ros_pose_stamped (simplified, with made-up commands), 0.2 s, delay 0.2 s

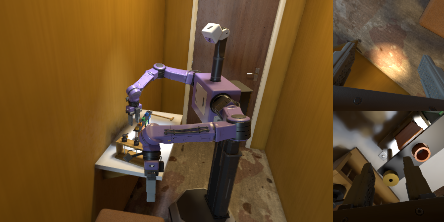R 528 -95 172, 0 0 -100, -82 -58 0, 44. L 501 610 256, 6 46 -89, -7 -88 -46, 94. Base. Camera 581 1222 879, -18 -89 -43, -98 17 5
right_pose: {position: {x: 0.5281, y: -0.0948, z: 0.1720}, orientation: {x: 0.888, y: -0.461, z: 0.000, w: 0.003}}
right_gripper: {position: 0.0436}
left_pose: {position: {x: 0.5010, y: 0.6100, z: 0.2558}, orientation: {x: -0.970, y: 0.043, z: -0.021, w: 0.238}}
left_gripper: {position: 0.0940}
base: {forward: 0.0000, left: 0.0000, turn_left: 0.000}

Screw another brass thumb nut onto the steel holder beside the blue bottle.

right_pose: {position: {x: 0.5438, y: -0.1204, z: 0.1725}, orientation: {x: 0.999, y: -0.044, z: 0.000, w: 0.003}}
left_pose: {position: {x: 0.5009, y: 0.6100, z: 0.2558}, orientation: {x: -0.970, y: 0.043, z: -0.021, w: 0.238}}
base: {forward: -0.0001, left: 0.0000, turn_left: 0.000}
